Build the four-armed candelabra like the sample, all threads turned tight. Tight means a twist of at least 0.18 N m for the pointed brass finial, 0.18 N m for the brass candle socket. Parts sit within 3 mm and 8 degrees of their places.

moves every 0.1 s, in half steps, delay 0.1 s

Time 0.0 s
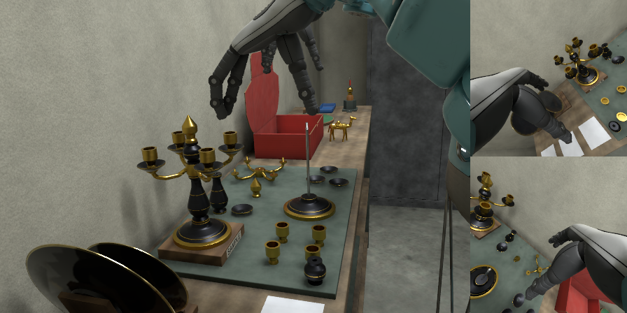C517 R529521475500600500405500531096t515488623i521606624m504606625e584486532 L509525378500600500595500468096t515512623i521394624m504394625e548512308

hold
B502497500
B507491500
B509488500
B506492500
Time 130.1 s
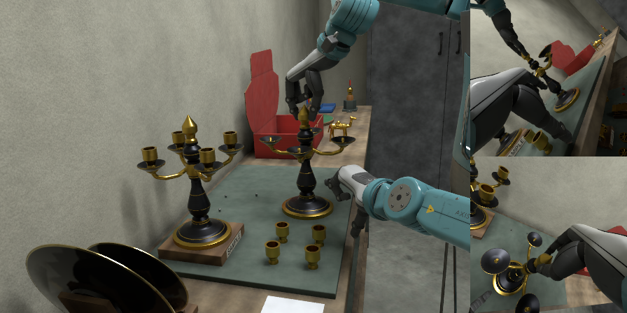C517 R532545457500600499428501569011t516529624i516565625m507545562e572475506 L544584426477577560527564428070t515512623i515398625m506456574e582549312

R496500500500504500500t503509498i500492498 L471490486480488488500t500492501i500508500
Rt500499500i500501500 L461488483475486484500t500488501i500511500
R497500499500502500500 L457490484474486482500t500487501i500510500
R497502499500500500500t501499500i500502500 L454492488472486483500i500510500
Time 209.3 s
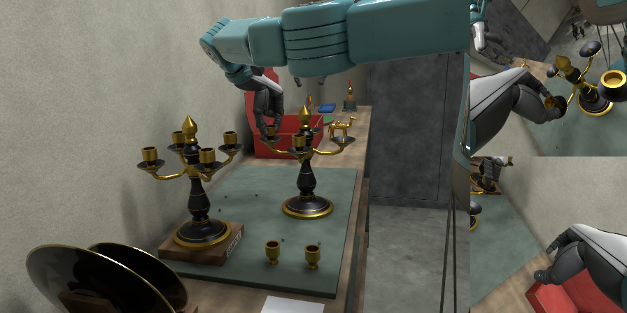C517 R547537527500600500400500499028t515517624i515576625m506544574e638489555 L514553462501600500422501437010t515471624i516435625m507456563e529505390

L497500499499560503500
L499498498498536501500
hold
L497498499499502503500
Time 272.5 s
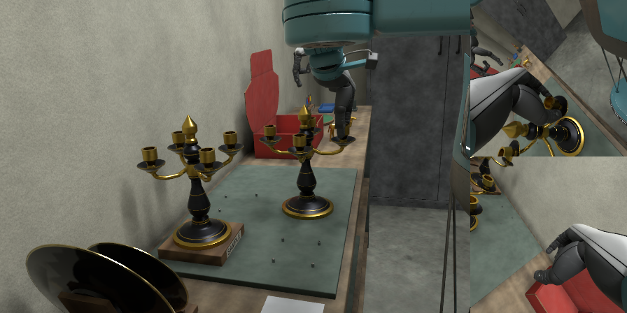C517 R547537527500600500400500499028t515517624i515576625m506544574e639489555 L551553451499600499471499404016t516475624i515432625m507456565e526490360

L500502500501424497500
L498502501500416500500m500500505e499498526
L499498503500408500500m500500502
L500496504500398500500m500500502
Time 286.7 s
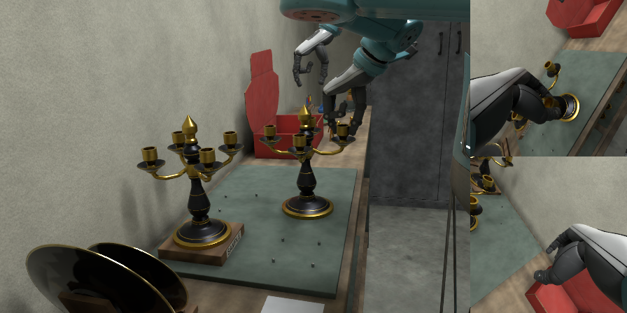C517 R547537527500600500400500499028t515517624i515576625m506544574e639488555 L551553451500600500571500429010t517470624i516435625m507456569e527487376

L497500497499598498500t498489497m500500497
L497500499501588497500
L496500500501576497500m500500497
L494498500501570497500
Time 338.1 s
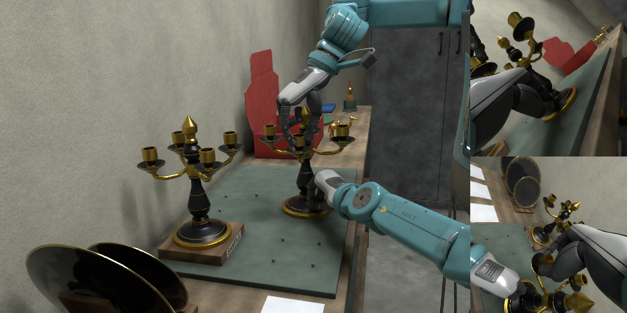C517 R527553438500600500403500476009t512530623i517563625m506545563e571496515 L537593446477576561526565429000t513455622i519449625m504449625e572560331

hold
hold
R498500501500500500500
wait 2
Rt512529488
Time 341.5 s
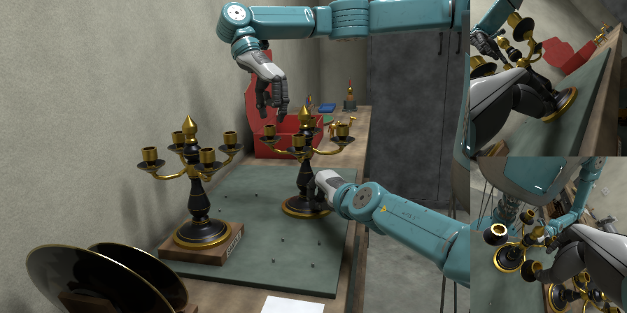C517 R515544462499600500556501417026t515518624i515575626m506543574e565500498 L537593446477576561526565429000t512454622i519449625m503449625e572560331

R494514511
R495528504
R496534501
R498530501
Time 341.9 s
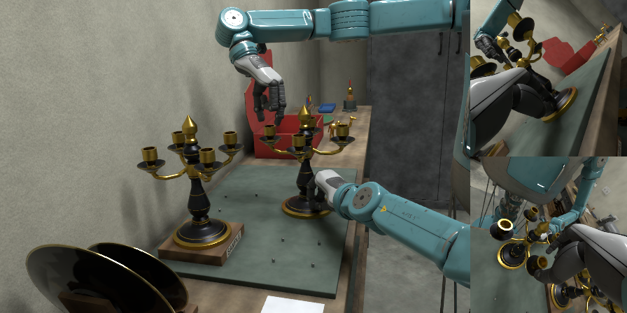C517 R514549464499600501556501417026t515518624i515575626m506543574e565501496 L537593446477576561526565429000t512454622i519449625m503449625e572560331

R498524501e501504502
R498518501
R498512501
R498508501
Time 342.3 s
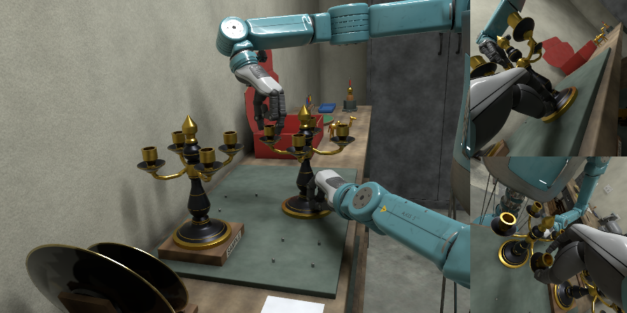C517 R514552464499600501556501417026t515518624i515575626m506543574e565502497 L537593446477576561526565429000t512454622i519449625m503449625e572560331

hold
hold
hold
R499502498t500503500i500496500
R498502494497500499500t500505500i500495500
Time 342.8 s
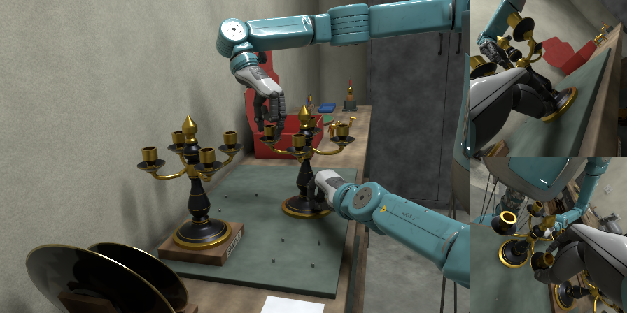C517 R514553464499600501556501417026t515518624i515575626m506543574e565503497 L537593446477576561526565429000t512454622i519449625m503449625e572560331

R499502496497502499500i500494500
Rt500504500i500494500
Rt500504500i500494500
Rt500504500i500494500
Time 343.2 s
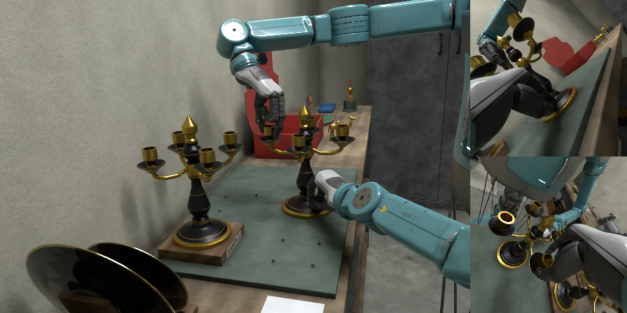C517 R514553463500600500555500417017t515524624i515568626m506543574e565503497 L537593446477576561526565429000t512454622i519449625m503449625e572560331

R498502501500502500500t500504500i500494500
Rt500505500i500499500
R496502501t500501500i500497499
R496502501500506500500t501511497i502485496m500500499
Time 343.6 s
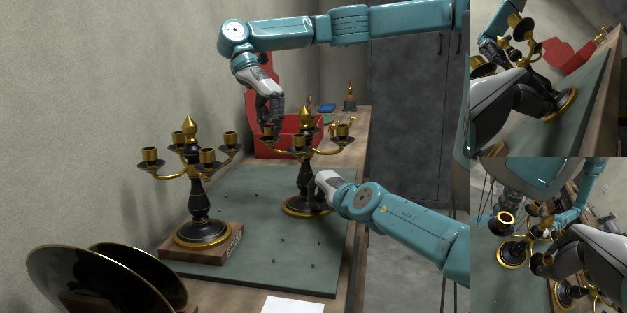C517 R514553463500600500555500416012t515527625i515566626m506543574e565503497 L537593446477576561526565429000t512454622i519449625m503449625e572560331

R498502501500534500500t502522492i504474490m500500497
R497502503500562500500t503531488i506467485
R497500503500576500500t503531488m500500497
R497500503499578498500m500500497e543498589
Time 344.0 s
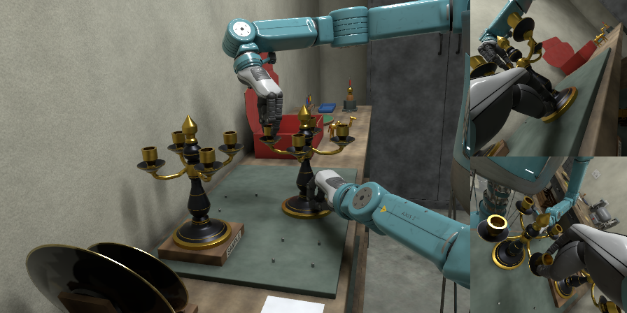C517 R514553463500600501528501404009t515529624i515563626m507543571e570505512 L537593446477576561526565429000t512454622i519449625m503449625e572560331

R499500503497580499500t504530488m500500497
R499500503498580501500m500500497
R499500503498578501500e539474556
R499500503498576501500m500500497
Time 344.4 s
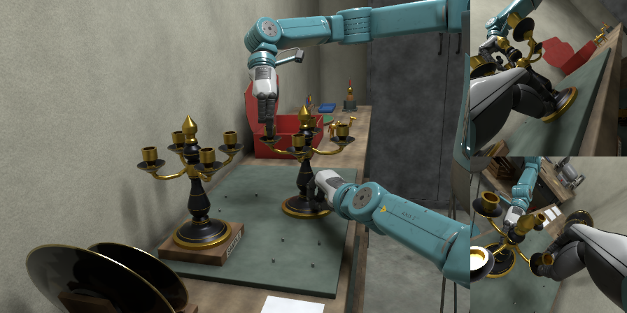C517 R514553463500600500471500404009t514529624i516563626m507544567e579502526 L537593446477576561526565429000t512454622i519449625m503449625e572560331

R498500501498562501500
R498500501498546501500t506530488m500500497
R498500501500538500500
R498500501500536500500
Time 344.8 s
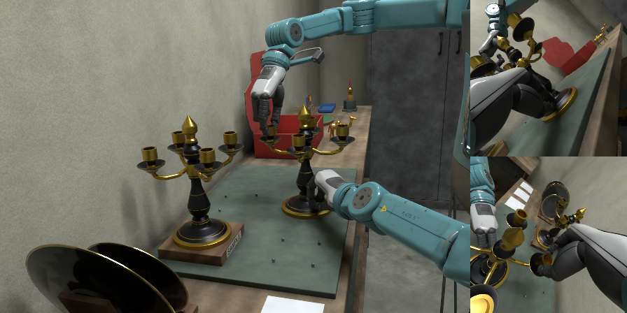C517 R514553463499600500435499424009t514529624i516563626m507544564e582496530 L537593446477576561526565429000t512454622i519449625m503449625e572560332

R498500501500536500500m500501499e503474501
R498500501500536500500
R498500501499536498500
R500500500499536498500
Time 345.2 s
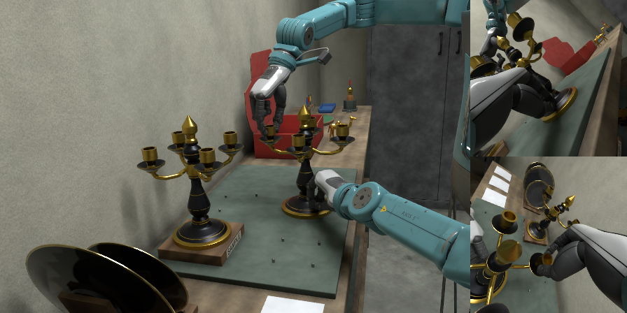C517 R514553463499600500419500441010t514529624i516563626m507544563e582492530 L537593446477576561526565429000t512454622i519449625m503449625e572560331

R500500500500536500500
R500500500500536500500e495490491
R500500500500536500500t507530487
R498500501500536500500
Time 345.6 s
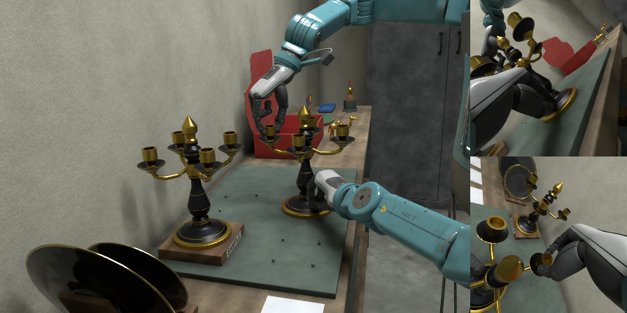C517 R514553463499600500407500464010t514529624i516563626m507545563e581490529 L537593446477576561526565429000t512454622i519449625m503449625e572560331

R498500501500536500500
R500500500499536498500e486492480
R499500498499536498500
R499500498500536500500
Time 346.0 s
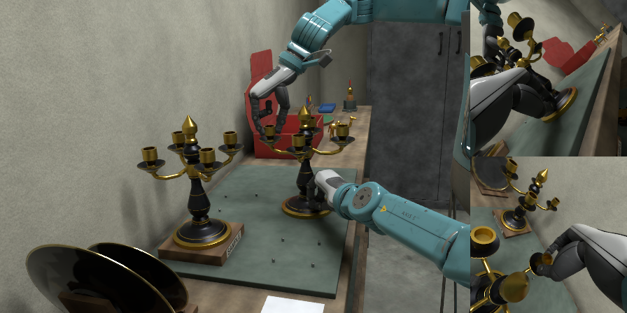C517 R514553464500600500401500490010t515529624i516563626m507545563e579489526 L537593446477576561526565429000t512454622i519449625m503449625e572560331

R500500500500536500500
R500500500499536498500
R499500498499538498500
R499500498500536500500
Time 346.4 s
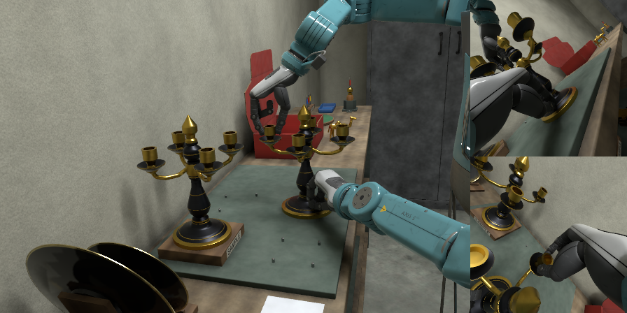C517 R514553464500600500401499516010t515529624i517563626m507545563e576489521 L537593446477576561526565429000t512454622i519449625m503449625e572560331

R500500500500536500500e485494472
R500500500499536498500t509530488
R500500500499536498500
R500500500499536498500
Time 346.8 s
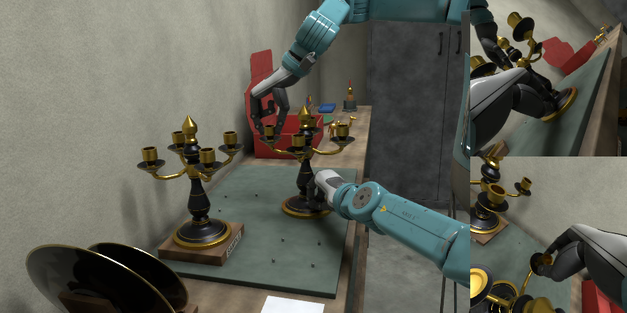C517 R514553463499600500409499541010t513529624i517563626m507545563e573489516 L537593446477576561526565429000t512454622i519449625m503449625e572560331

R499500498499538498500
R499500498501538497500
R499500498500536500500
R500500500500536500500e488500468
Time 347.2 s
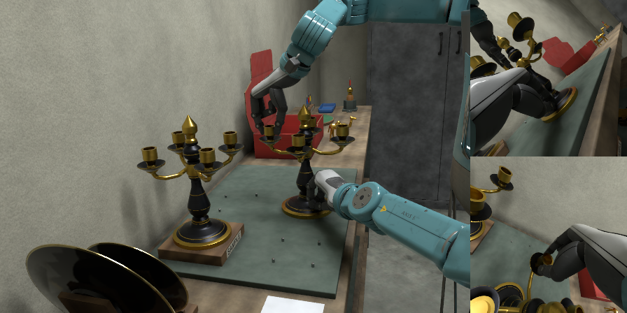C517 R514553463500600500425499566010t512529624i517563626m507545563e569490508 L537593446477576561526565429000t512454622i519449625m503449625e572560331

R500500500499538498500t512530488
R500500500499536498500
R500500500499522498500t514530487
hold
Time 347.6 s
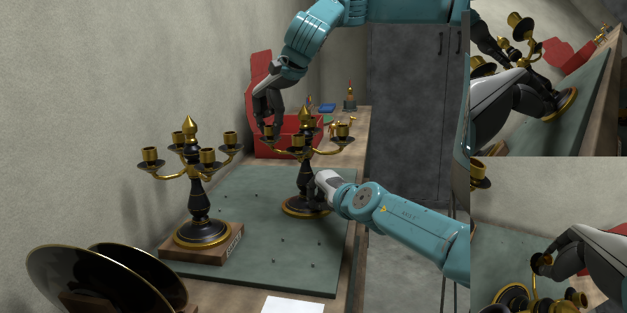C517 R514553463499600500443499582009t511530623i518563626m507545563e567491503 L537593446477576561526565429000t512454622i519449625m503449625e572560332

hold
Rt512523492i502475489 L501506487i501513495m501506498
Rt504508498i500491497 L504494473t504497498i501506497m501500499
Rt500499500i500501500 L514482454t503512502i501491501m500492500
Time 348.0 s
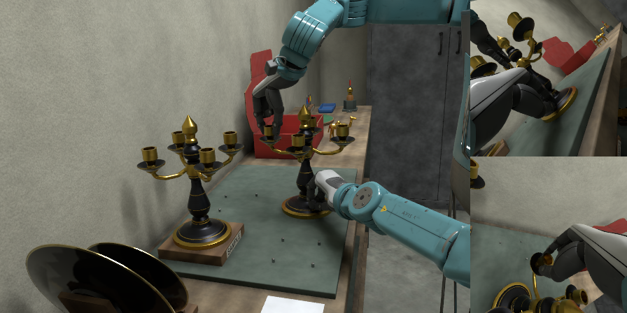C517 R514553464500600500444500583010t511529624i518563626m507545563e567491503 L537594444477577560527564428000t513455622i521449625m504450625e573558329

R499500498500500500500t500499500i499502500 L524474435t502523503i501480500m499480501
Rt501499500i500502500 L531468424i500481500m500483501
R503498501t501498500i500502500 L531460424t500514501i500487500m501487501
R513488512t502495500i500505500m500500502 L525454432m501494500
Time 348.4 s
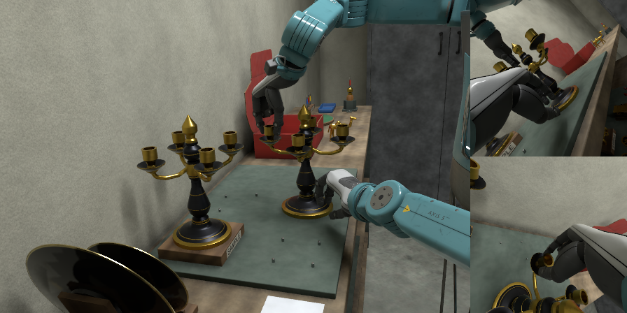C517 R514553463500600500444500583014t511527624i518566626m507545563e567491503 L542587430477577560527564428029t515475625i521431625m504432625e579550315

R525478525500496500500t503490500i499511499m500499506 L522452445i500498500
R529482549499484498500t503487500i498515499m500498507 L519458454
R529496570499472498500t502487501i498514500m500499507e542484587 L516464464
R527504582500464500500i498508500m500500505e554488595 L511472472
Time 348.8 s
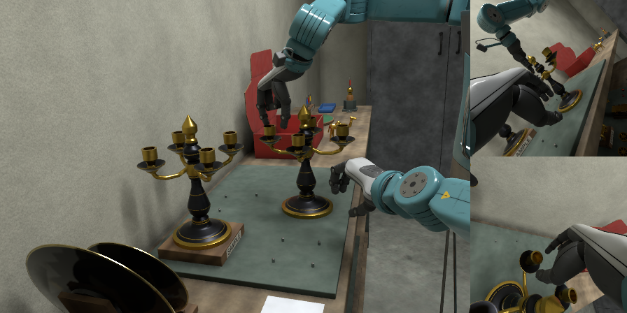C517 R519550471500600500438500578031t514516624i516579625m507543569e573488515 L547578419477577560527564428036t515479624i521428626m504428625e584540305

R528508584500462500500t501496500i499503500e565492597 L507480480
R528508584500464500500t501499500m499501502 L505490490
R532508582502464499500 L501496497
R535508581502464499500m500500501
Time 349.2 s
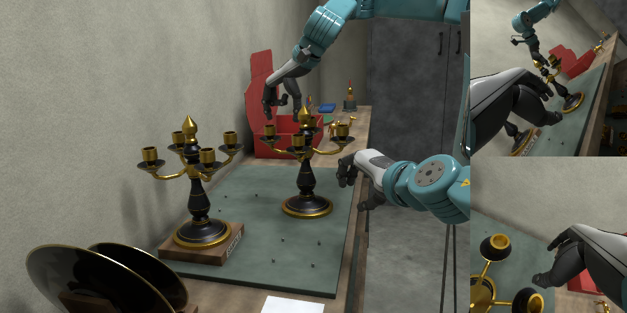C517 R525551488500600500419500559040t515510624i515584625m506543574e588487535 L548574415477577560527564428036t515479624i521428626m504428625e586536302

R537508580499464498500
R539508579499464498500
R541508579500464500500e608508557
R542508576500464500500
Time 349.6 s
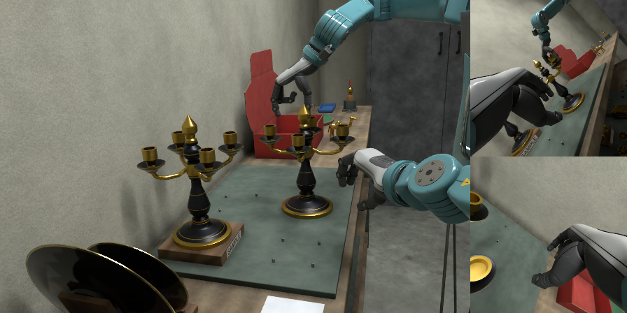C517 R533553505500600500406500535040t515509624i515584625m506543574e610490550 L548574415477577560527564428036t515479624i521428626m504428625e586536302

R543506571500464500500
R539504567500468500500
R534506560500472500500
R528506549500476500500
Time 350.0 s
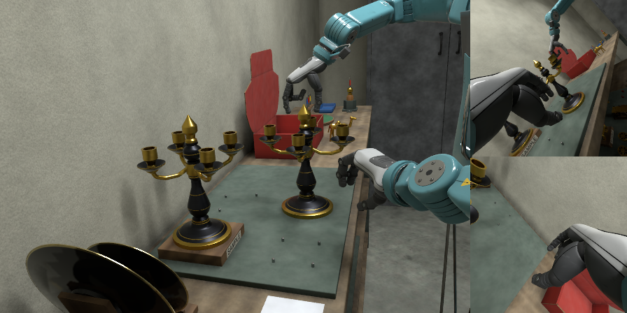C517 R541554520499600500401499511040t515509624i515584625m506543574e630493555 L548574415477577560527564428036t515479624i521428626m504428625e586536302

R524504540502482499500
R519502531502488499500
R513502523
R507502512
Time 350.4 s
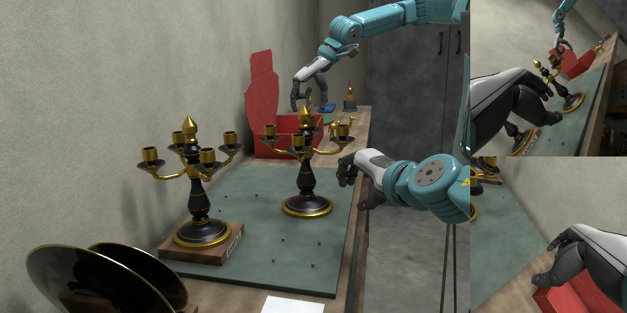C517 R546555528499600500400499499040t515509624i515584625m506543574e638495556 L548574415477577560527564428036t515479624i521428626m504428625e586536302

hold
hold
hold
hold
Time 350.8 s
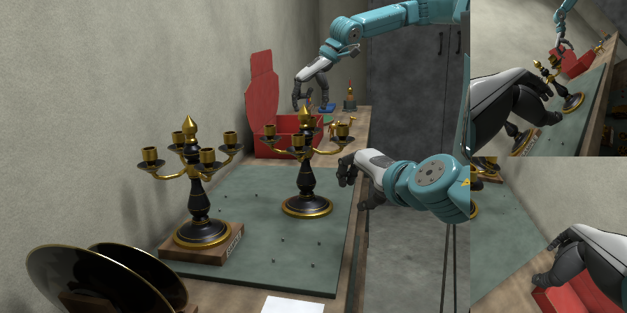C517 R547555529500600500400500499040t515509624i515584625m506543574e638495556 L548574415477577560527564428036t515479624i521428626m504428625e586536302

hold
hold
hold
hold
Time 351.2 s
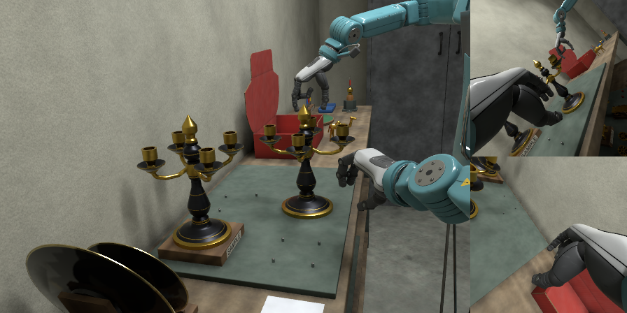C517 R547555529500600500400500499040t515509624i515584625m506543574e638495556 L548574415477577560527564428036t515479624i521428626m504428625e586536302

hold
